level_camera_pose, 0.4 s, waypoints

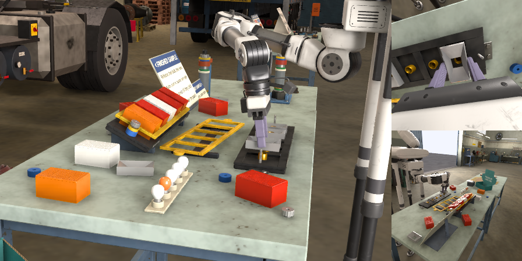R 189 365 1331, 17 99 -4, -23 0 -97, 49. Base. Camera 427, 1 25 97, 100 -4 0
R547591583517599496477500403049 B500500500

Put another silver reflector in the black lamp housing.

R547592582517599496478500402045
